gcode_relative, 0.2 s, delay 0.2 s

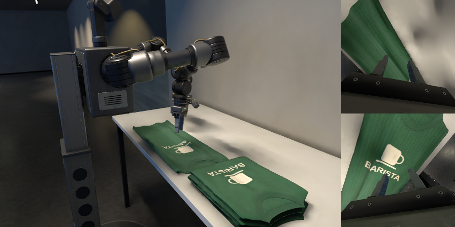R 367 -112 123, -13 -5 -99, -70 -71 13, 55. L 498 132 121, -12 5 -99, 70 -71 -13, 53. Base. Camera -163 -1207 555, 39 88 -28, 91 -42 -4

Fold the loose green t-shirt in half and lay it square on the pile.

T1 G91 G1 X-15.8 Y19.7 Z-5.4 A0.8 B-1.0 C5.9 S55.1
T2 G91 G1 X-3.8 Y-19.8 Z-5.7 A-1.0 B-0.9 C-5.9 S60.1
